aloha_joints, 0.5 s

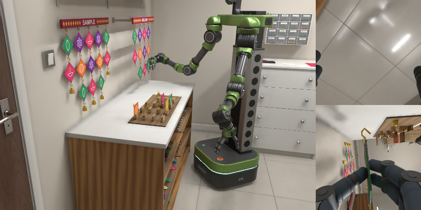R joints 59 28 81 75 -81 -168, 536 -541 935, 50 83 -25, -86 52 -1, 0, tips 0 -8 145, 12 8 146, -12 7 147. L joints 41 32 51 -27 -114 -45, 442 593 634, 0 0 -100, -100 0 0, 126, tips 0 75 145, 12 -74 147, -12 -74 147. Torso joints 486. Base. Camera 1390 1824 1423, -35 -88 -32, -93 37 1
[0.713, 0.567, 0.897, -0.476, -1.985, -0.790, 1.00, 0.000, 0.075, 0.145, 0.012, -0.074, 0.147, -0.012, -0.074, 0.147, 1.030, 0.492, 1.416, 1.315, -1.422, -2.939, 0.00, 0.000, -0.008, 0.145, 0.012, 0.008, 0.146, -0.012, 0.007, 0.147, 0.486, 0.000, 0.000, 0.000]

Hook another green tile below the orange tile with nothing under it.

[0.713, 0.566, 0.899, -0.476, -1.985, -0.790, 1.00, 0.000, 0.075, 0.145, 0.012, -0.074, 0.147, -0.012, -0.074, 0.147, 1.086, 0.462, 1.432, 1.303, -1.386, -2.942, 0.15, 0.000, -0.022, 0.145, 0.012, 0.022, 0.147, -0.012, 0.021, 0.147, 0.486, 0.000, 0.000, 0.000]
